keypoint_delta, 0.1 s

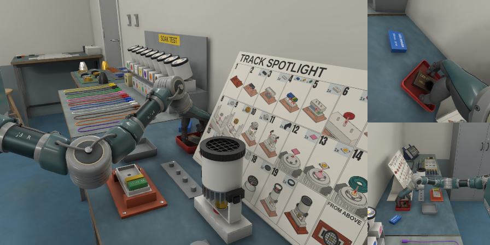R 27 396 931, 0 100 0, 80 0 61, 62, tips 15 8 124, 24 85 126, 6 85 125, -10 41 63, -22 39 57. Base. Camera 422, -1 34 94, 100 3 0

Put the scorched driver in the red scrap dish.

R501488500495500497502500502t500499500i500500500m500502500r500500502l500500502 B500500500
